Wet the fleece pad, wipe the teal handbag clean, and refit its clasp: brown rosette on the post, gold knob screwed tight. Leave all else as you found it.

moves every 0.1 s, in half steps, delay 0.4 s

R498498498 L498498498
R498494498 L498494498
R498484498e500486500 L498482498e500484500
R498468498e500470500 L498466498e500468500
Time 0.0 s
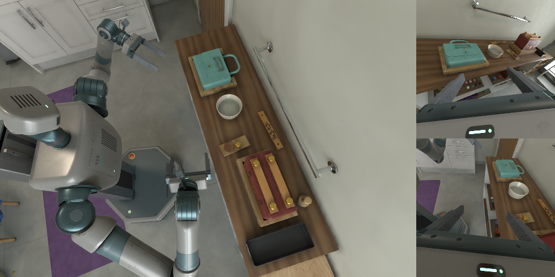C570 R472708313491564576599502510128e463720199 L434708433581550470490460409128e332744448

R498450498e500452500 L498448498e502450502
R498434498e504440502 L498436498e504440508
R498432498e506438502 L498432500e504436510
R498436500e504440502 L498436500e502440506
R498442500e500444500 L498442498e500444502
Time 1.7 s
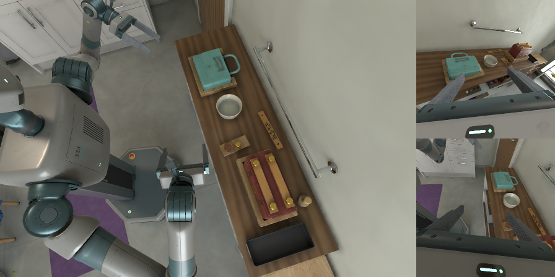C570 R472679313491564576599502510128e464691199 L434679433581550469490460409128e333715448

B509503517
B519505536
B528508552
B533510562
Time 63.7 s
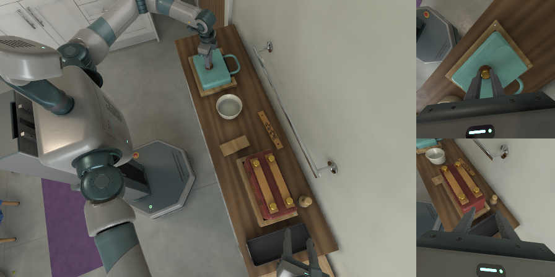C570 R567695239525577559592500461060e467647179 L491730445500600500533500594024e416663484

L498500500500354500500
L498498500500354500500
L498498500500354500500
L498498500500354500500
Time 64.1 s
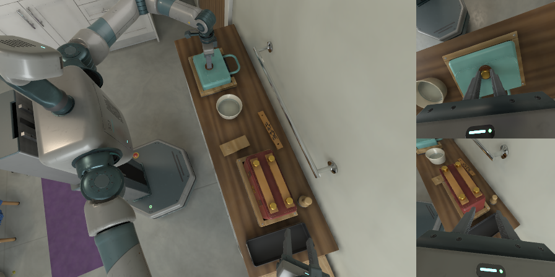C570 R567695239525577559592500461060e467647179 L491730445500600500467500595046e416665484

L498498502500354500500
L498498502500354500500
L498500500500356500500
L498498500500356500500
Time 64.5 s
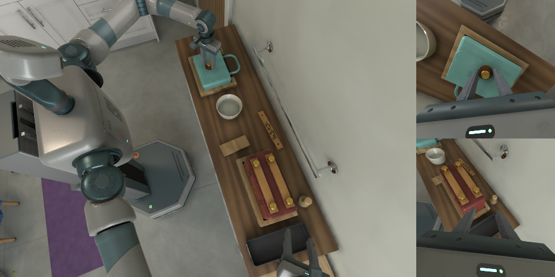C570 R567695239525577559592500461060e467647179 L491731445500600500413500550045e416665484

L498498500500356500500
L498498500500354500500e500508498
L496500500500354500500
L498498502502354500500
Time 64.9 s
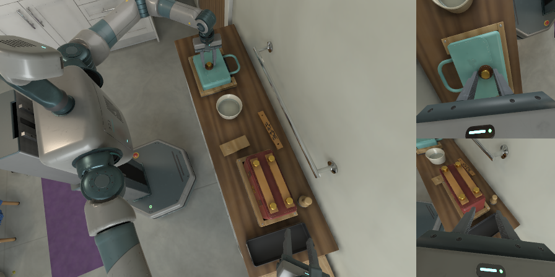C570 R567695239525577559592500461060e467647179 L491730445500600500404500472045e415668483

L498498502502356500500
L498498502502356500500
L498500500500354500500
L498498500500354500500
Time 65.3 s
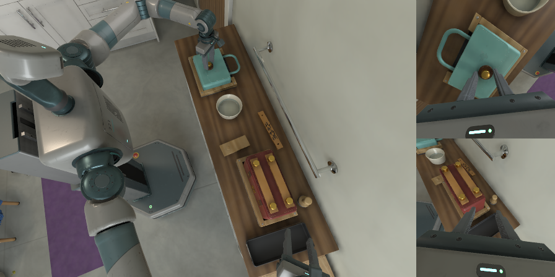C570 R567695239525577559592500461060e467647179 L491730445500600500464499407045e415670483

L498498500500354500500
L498498502500356500500
L496500502500356500500
L496498502502356500500e502512496
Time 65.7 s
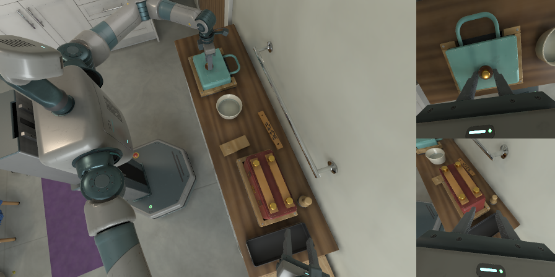C570 R567695239525577559592500461060e467647179 L491730445500600500542500409045e415672482

L496498500502354500500
L498498500502354500500
L498498500500370500460
L498500500500444500460
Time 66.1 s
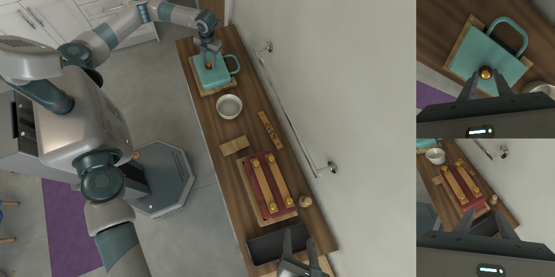C570 R567695239525577559592500461060e467647179 L491730445500600500591500459045e415675482

L498500502500532500472
L498500502500602500500
L498500502500632500500
L498500502500642500500
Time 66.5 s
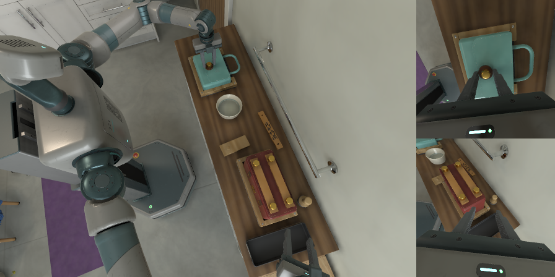C570 R567695239525577559592500461060e467647179 L491730445500600500593500536028e416677481

L498500502498644500500
L498500502498646500500
L498500502500646500500e502482504
L498500502500646500500
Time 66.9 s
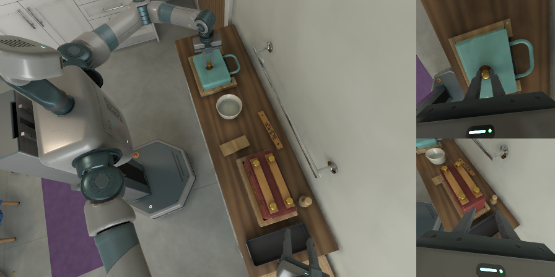C570 R567695239526577559592500461060e467647179 L491730445500600500600500506025e415676481

L498500502500644500500
L498500502500644500500
L498500502500644500500
L498500502500646500500
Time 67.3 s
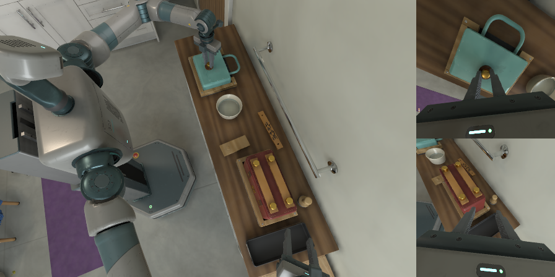C570 R567695239525577559592500461060e467647179 L491730445500600500566500425025e415672482

L498502502500646500500
L498502502500646500500
L498502502500646500500e504484502
L498502502500644500500
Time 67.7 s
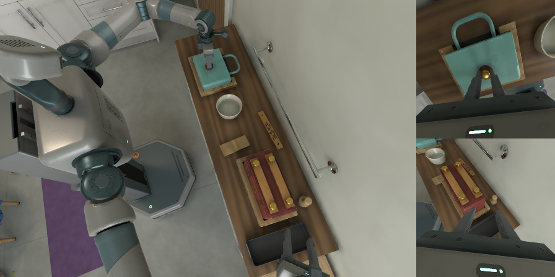C570 R567695239525577559592500461060e467647179 L491730445500600500491500400025e415670483

L498502502498644500500
L498502500498644500500
L498502500498646500500
L498502502500646500500
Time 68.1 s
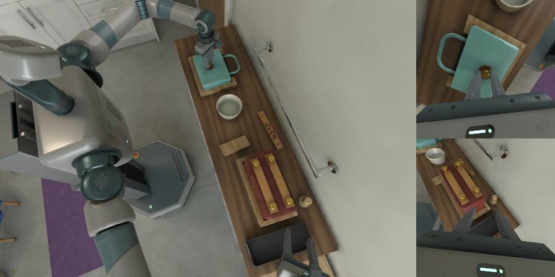C570 R567695239525577559592500461060e467647179 L491730445500600500422500438025e415668483

L498502502500646500500
L498502502500646500500
L498502502500646500500
L498502502500646500500e506484500
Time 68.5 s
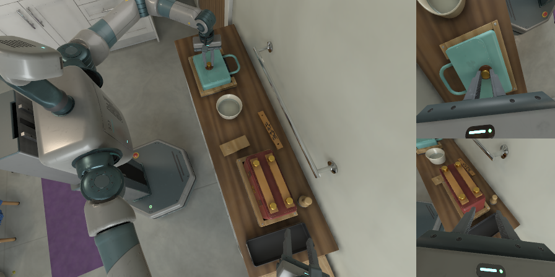C570 R567695239525577559592500461060e467647179 L491730445500600500401500514025e415666484

L498502502500644500500
L498502502500644500500
L498504502500638500500
L498504502500600500500
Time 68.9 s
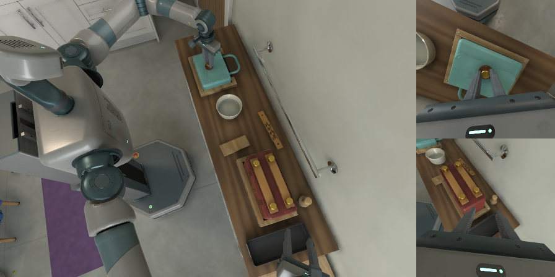C570 R567695239525577559592500461060e467647179 L491730445500600500434500575025e415665484

L498504502500558500500
hold
hold
hold
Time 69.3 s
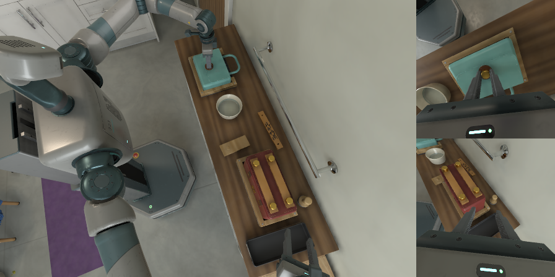C570 R567695239525577559592500461060e467647179 L491730445500600500508500600025e416663484

hold
L498502500500454500520
L498502500500408500500
L498502500500372500500
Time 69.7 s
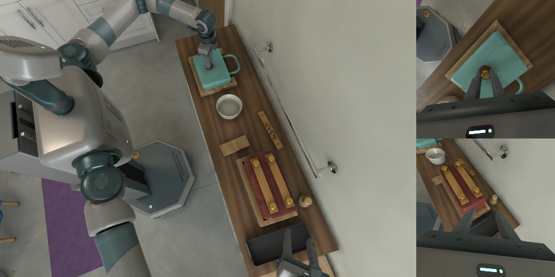C570 R567695239525577559592500461060e467647179 L491730445500600500533500594025e416662484

L498498500500358500500
L496498500500356500500
L498498500500356500500
L498498500500356500500e502506498
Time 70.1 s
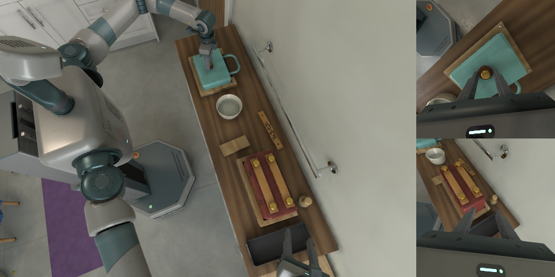C570 R567695239525577559592500461060e467647179 L491731445500600500515500599045e416663484

L498498502500354500500
L498498502500354500500
L498498502500354500500
L498498500500356500500
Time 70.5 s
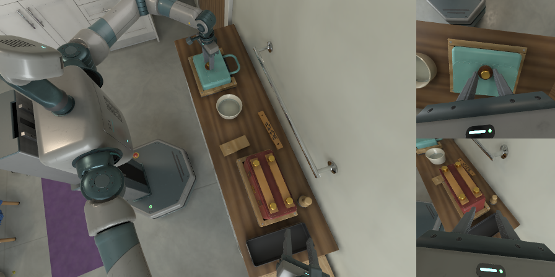C570 R567695239525577559592500461060e467647179 L491731445499600500432500574045e416665484

L498498500500356500500
L498498500502356500500
L498498500502354500500
L498500500500354500500
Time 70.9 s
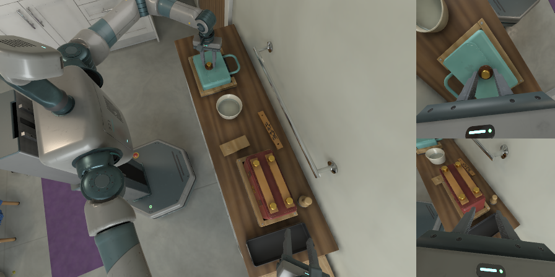C570 R567695239525577559592500461060e467647179 L491731445500600500400500501045e416667484

L496500502500354500500
L496500502500356500500e500510498
L498498502502356500500
L498498500502356500500
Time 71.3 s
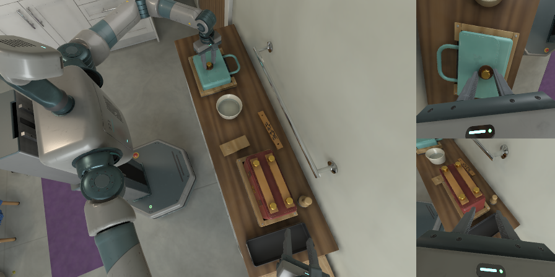C570 R567695239525577559592500461060e467647179 L491730445500600500423500436045e416668483

L498498500500354500500
L498498500500354498500
L498498502500354500500
L498498502500356500500
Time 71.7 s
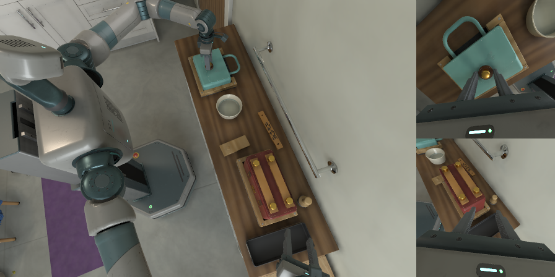C570 R567695239525577559592500461060e467647179 L491731445500600500493500400045e415670483

L498498502500356500500
L498498502502356500500
L496498500502354500500
L496500500500354500500e504514494
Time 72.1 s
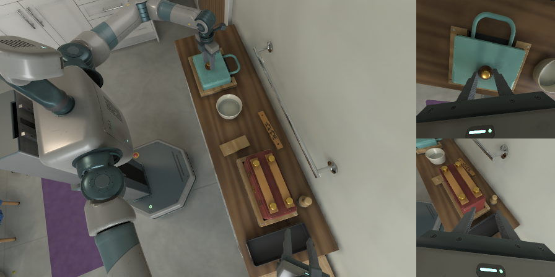C570 R567695239525577559592500461060e467647179 L491730445500600500575500434045e415674482

L498498500500370500460
L498498500500444500460
L498500500500532500460
L498500500500602500490
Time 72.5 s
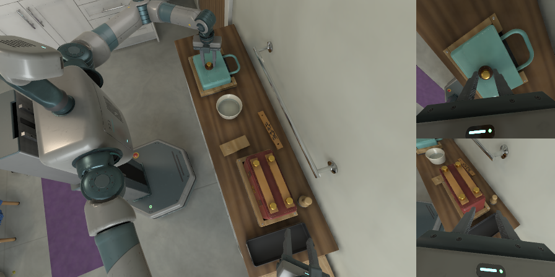C570 R567695239525577559592500461060e467647179 L491730445500600500600500498045e415676481

L498500500500634500490
L498500500500642500490
L498500500500644500500
L498500500500644500500
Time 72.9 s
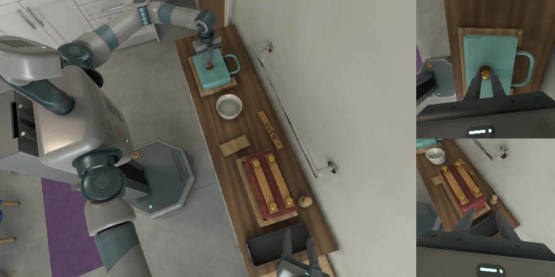C570 R567695239525577559592500461060e467647179 L491730445500600500594500533025e415676481

L498500500500646500500
L498500502500646500500
L498500502500646500500
L498500502500644500500e502480504
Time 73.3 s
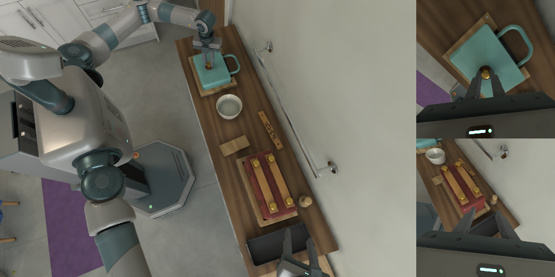C570 R567695239525577559592500461060e467647179 L491730445500600500590500457025e415674482

L498500502500644500500
L498502502500644500500
L498502502500646500500
L498502502500646500500
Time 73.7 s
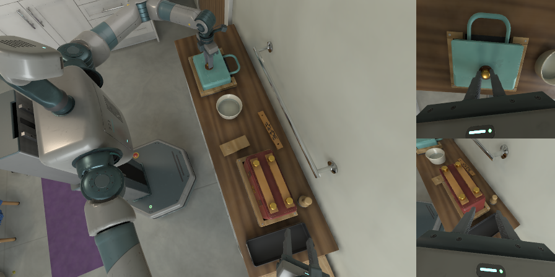C570 R567695239525577559592500461060e467647179 L491730445500600500540500408025e415672483

L498502502500646500500
L498502502500646500500
L498502502500646500500
L498502502500644500500
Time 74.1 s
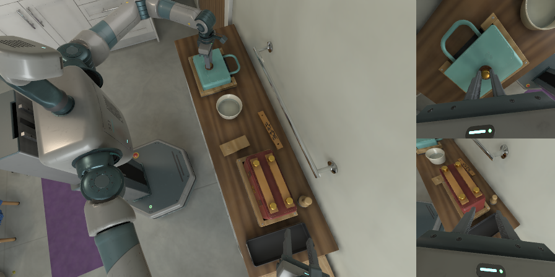C570 R567695239526577559592500461060e467647179 L491730445500600500462500408025e415669483

L498502502500644500500
L498502502500644500500
L498502502500646500500e506484500
L498502502500646500500
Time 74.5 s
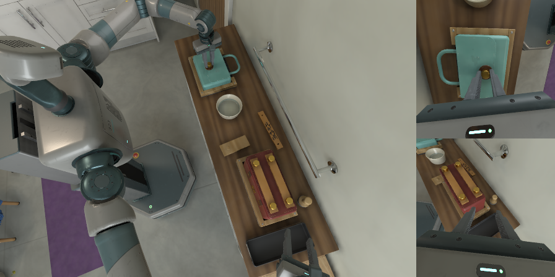C570 R567695239525577559592500461060e467647179 L491730445500600500407500464025e415668484

L498502502500646500500
L498502500500648500500
L496502500500648500500
L496502500500648500500
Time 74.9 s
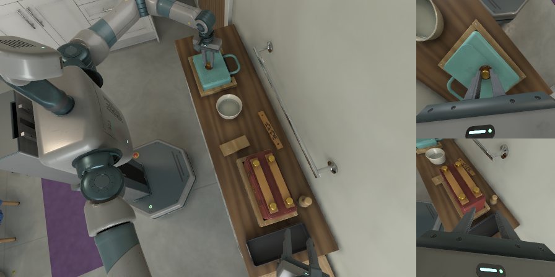C570 R567695239525577559592500461060e467647179 L491730445500600500409500543025e415666484

L496502500500640500500
L496502500500602500500
L496500500500560500500
L498500500
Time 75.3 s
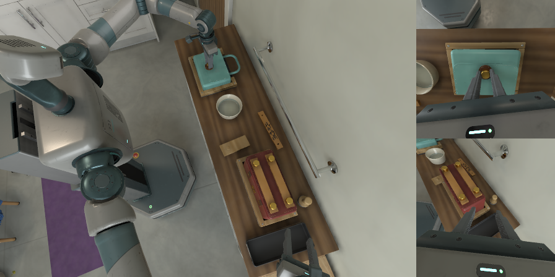C570 R567695239525577559592500461060e467647179 L492731445500600500468500595026e416664484

L498500500
hold
hold
L498500500500502500520
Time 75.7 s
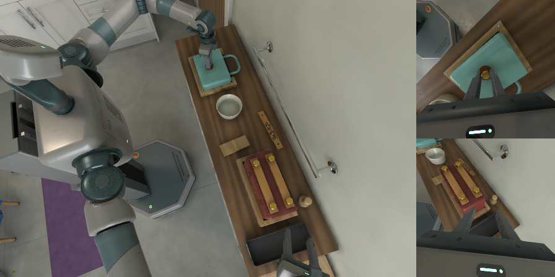C570 R567695239525577559592500461060e467647179 L491731445500600500528500596025e416663484

hold
hold
hold
L498488502500502498506
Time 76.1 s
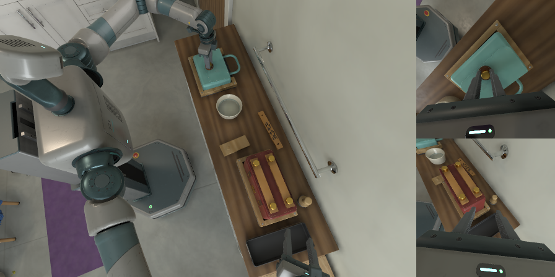C570 R567695239525577559592500461060e467647179 L491731445500600500531500595030e416663484

L498470500
L492444498500500500509
L484418494
L476404491500500500507
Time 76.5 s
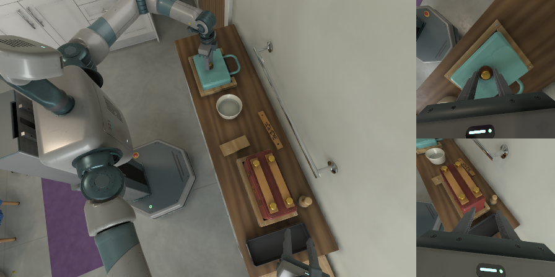C570 R567695239525577559592500461060e467647179 L491731445499600500532500595051e416663484

L468398487
L466410485498500500503e490454508
L468428487
L478450491
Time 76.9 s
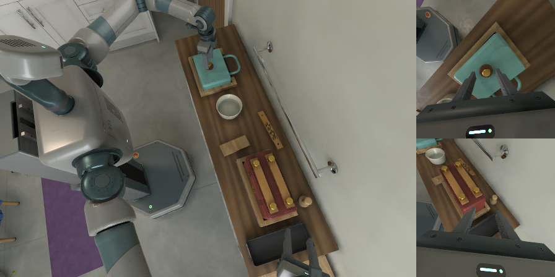C570 R567695239525577559592500461060e467647179 L490722444500600500532500595067e415658485

hold
hold
L496496500
hold
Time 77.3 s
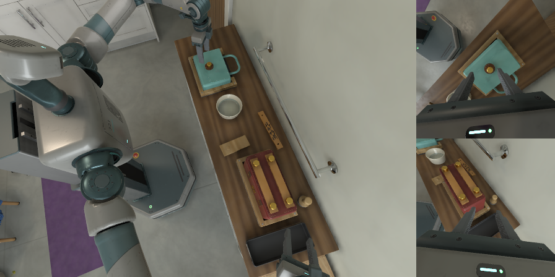C570 R567695239525577559592500461060e467647179 L486708442500600500532500595070e413652486

hold
hold
hold
hold
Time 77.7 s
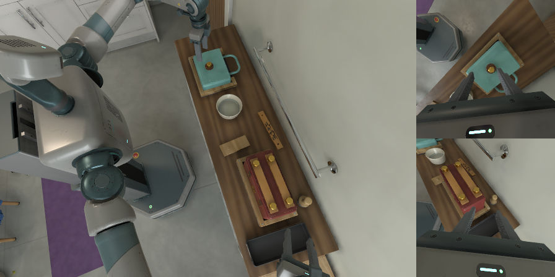C570 R567695239525577559592500461060e467647179 L485706442500600500532500595070e413651486

hold
hold
hold
hold
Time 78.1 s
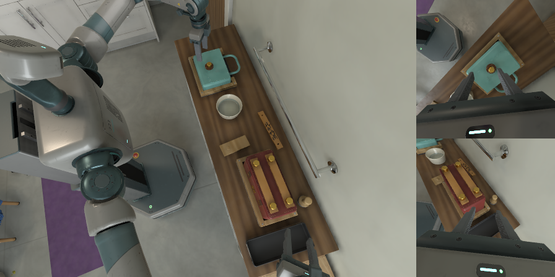C570 R567695239525577559592500461060e467647179 L485706441500600500532500595070e413651486

hold
hold
hold
hold
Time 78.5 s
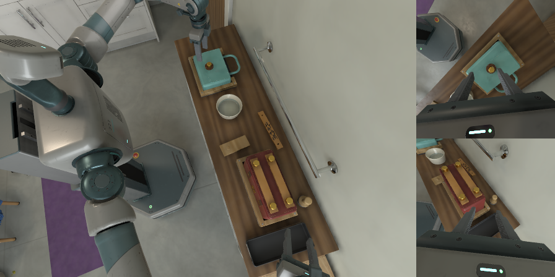C570 R567695239525577559592500461060e467647179 L485706441500600500532500595070e413651486

hold
hold
hold
hold
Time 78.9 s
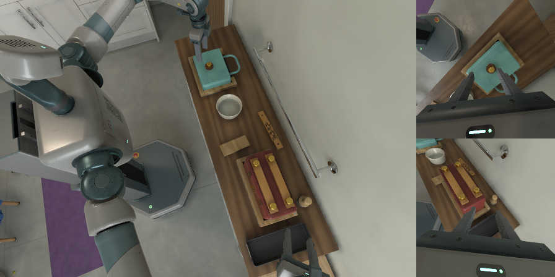C570 R567695239525577559592500461060e467647179 L485706441500600500532500595070e413651486

done
